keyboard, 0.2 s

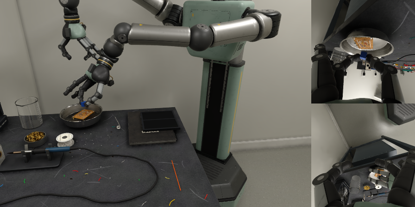R -333 257 981, 0 100 0, 99 0 -13, 55, tips 0 -37 134, 23 102 129, 0 36 136, -23 100 132. L -259 363 774, -42 73 -54, 82 4 -58, 12, tips 0 16 145, 23 -92 138, 0 -14 146, -23 -84 142. Camera 433, 0 43 90, 100 0 0

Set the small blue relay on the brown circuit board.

L> f3 x12
